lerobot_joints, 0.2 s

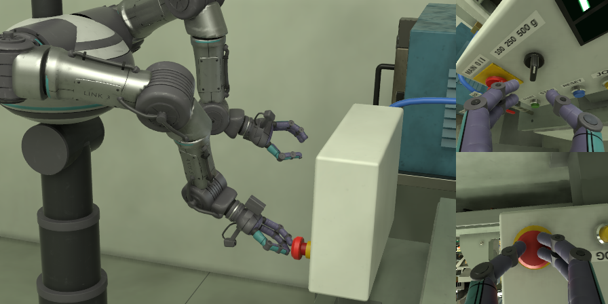R joints 85 -16 28 79 28 65 -123, 413 9 883, 86 0 -51, 0 100 0, 10, tips 0 -11 96, 8 10 97, -8 9 96. L joints 123 -23 6 122 42 65 48, 393 165 1017, 87 35 -35, 0 -71 -71, 24, tips 0 18 96, 8 -17 97, -8 -17 97. Torso joints 418. Camera 685 -1153 1445, -29 90 -31, 95 31 2
{"right_j1.pos": 85.5, "right_j2.pos": -16.0, "right_j3.pos": 28.2, "right_j4.pos": 79.2, "right_j5.pos": 28.1, "right_j6.pos": 64.8, "right_j7.pos": -123.4, "right_grip.pos": 12, "right_thumb_x.pos": 0.0, "right_thumb_y.pos": -11.1, "right_thumb_z.pos": 96.1, "right_index_x.pos": 7.6, "right_index_y.pos": 10.5, "right_index_z.pos": 97.0, "right_middle_x.pos": -7.6, "right_middle_y.pos": 9.5, "right_middle_z.pos": 95.5, "left_j1.pos": 123.2, "left_j2.pos": -23.3, "left_j3.pos": 6.2, "left_j4.pos": 122.1, "left_j5.pos": 42.3, "left_j6.pos": 65.4, "left_j7.pos": 47.7, "left_grip.pos": 29, "left_thumb_x.pos": 0.0, "left_thumb_y.pos": 18.4, "left_thumb_z.pos": 96.1, "left_index_x.pos": 7.6, "left_index_y.pos": -17.0, "left_index_z.pos": 97.1, "left_middle_x.pos": -7.6, "left_middle_y.pos": -17.0, "left_middle_z.pos": 97.1, "t1.pos": 418.3}

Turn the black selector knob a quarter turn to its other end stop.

{"right_j1.pos": 84.8, "right_j2.pos": -15.2, "right_j3.pos": 28.8, "right_j4.pos": 77.0, "right_j5.pos": 27.2, "right_j6.pos": 63.9, "right_j7.pos": -124.8, "right_grip.pos": 12, "right_thumb_x.pos": 0.0, "right_thumb_y.pos": -11.2, "right_thumb_z.pos": 96.2, "right_index_x.pos": 7.6, "right_index_y.pos": 10.1, "right_index_z.pos": 97.1, "right_middle_x.pos": -7.6, "right_middle_y.pos": 10.1, "right_middle_z.pos": 97.1, "left_j1.pos": 123.2, "left_j2.pos": -23.3, "left_j3.pos": 6.2, "left_j4.pos": 121.9, "left_j5.pos": 42.3, "left_j6.pos": 65.2, "left_j7.pos": 47.5, "left_grip.pos": 29, "left_thumb_x.pos": 0.0, "left_thumb_y.pos": 18.2, "left_thumb_z.pos": 96.5, "left_index_x.pos": 7.6, "left_index_y.pos": -17.3, "left_index_z.pos": 97.1, "left_middle_x.pos": -7.6, "left_middle_y.pos": -17.3, "left_middle_z.pos": 97.1, "t1.pos": 417.8}
